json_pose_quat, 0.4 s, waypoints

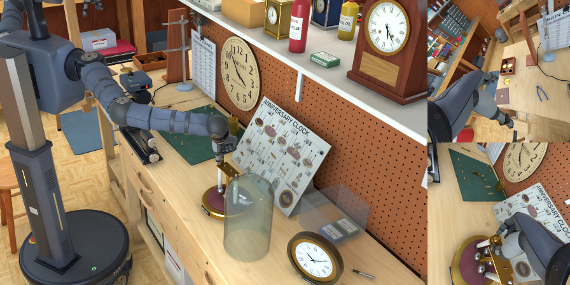R 85 -765 178, 0 -1 -100, 98 22 0, 16, tips 15 25 125, 15 68 126, 7 43 72, -10 40 65, -22 39 59. L 540 175 457, 0 0 -100, -100 0 0, 96, tips 15 12 123, 21 -106 124, 4 -106 125, -13 -107 122, -28 -104 102. Base. Camera -1114 -1381 1111, 74 40 -54, 48 -88 0
{"right": {"position": [0.085, -0.765, 0.178], "rotation": [0.003, 0.626, 0.780, -0.002], "gripper": 0.016, "thumb": [0.015, 0.025, 0.125], "index": [0.015, 0.068, 0.126], "middle": [0.007, 0.043, 0.072], "ring": [-0.010, 0.040, 0.065], "little": [-0.022, 0.039, 0.059]}, "left": {"position": [0.540, 0.175, 0.457], "rotation": [0.000, 0.707, -0.707, 0.000], "gripper": 0.096, "thumb": [0.015, 0.012, 0.123], "index": [0.021, -0.106, 0.124], "middle": [0.004, -0.106, 0.125], "ring": [-0.013, -0.107, 0.122], "little": [-0.028, -0.104, 0.102]}, "base": [0.000, 0.000, 0.000]}

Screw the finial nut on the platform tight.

{"right": {"position": [0.085, -0.764, 0.178], "rotation": [-0.002, 0.466, 0.885, 0.000], "gripper": 0.015, "index": [0.016, 0.067, 0.125], "middle": [0.007, 0.043, 0.074], "ring": [-0.010, 0.040, 0.066], "little": [-0.021, 0.039, 0.059]}, "left": {"position": [0.541, 0.175, 0.456]}}
